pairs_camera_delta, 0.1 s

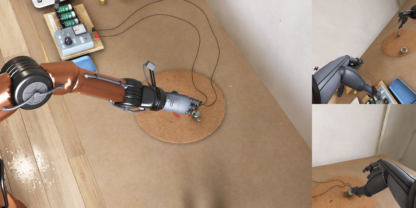R 96 -12 1495, 38 -3 92, 88 31 -35, 33, tips 12 8 105, 13 70 105, 5 36 62, -8 34 55. L -235 -296 1476, 1 61 79, -92 31 -22, 81, tips 13 10 103, 18 -89 104, 3 -89 105, -11 -90 102. Camera 1304, -1 -61 -79

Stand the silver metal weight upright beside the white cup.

R: position x=+0 y=+7 z=+9 grip=+1 thumb thumb_x=+0 thumb_y=+0 thumb_z=+0 index index_x=+0 index_y=+0 index_z=+0 middle middle_x=-1 middle_y=+0 middle_z=+0 ring ring_x=-1 ring_y=+0 ring_z=+0 | L: position x=+0 y=+0 z=+0
